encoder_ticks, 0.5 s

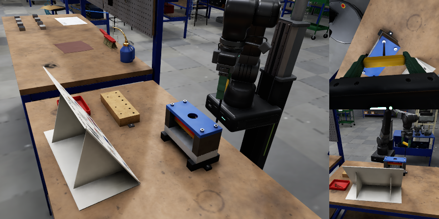R joints -51 27 66 0 86 -86, 434 352 288, 0 0 -100, 69 72 0, 84. Torso joints 457. Base. Camera 881 934 624, -35 -78 -51, -93 37 6
1473,2356,2802,2047,3031,1073,84,457,0,0,2048

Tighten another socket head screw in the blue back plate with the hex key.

1475,2361,2818,2049,3012,1072,70,457,0,0,2048
